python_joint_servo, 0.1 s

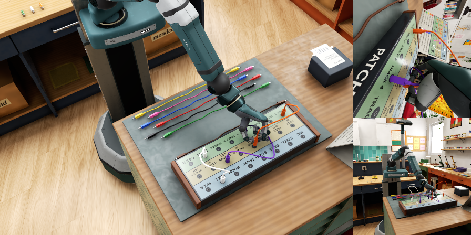R joints -24 56 89 -22 -62, 726 279 86, 70 -26 -66, 36 93 1, 0, tips 15 36 106, 23 57 109, 6 45 63. Torso joints 706. Base. Camera 1245 -136 1147, -56 17 -81, 38 92 -7
arm.servo_j([-0.427, 0.969, 1.546, -0.389, -1.075])
arm.gripper.move(0.000)
arm.move_thumb(0.015, 0.036, 0.106)
arm.move_index(0.023, 0.057, 0.109)
arm.move_middle(0.006, 0.045, 0.063)
torso.move(0.706)
base.move(0.000, 0.000, 0.000)

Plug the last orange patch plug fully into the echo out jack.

arm.servo_j([-0.424, 0.977, 1.543, -0.387, -1.078])
arm.move_thumb(0.019, 0.047, 0.101)
arm.move_index(0.021, 0.044, 0.102)
arm.move_middle(0.006, 0.045, 0.062)
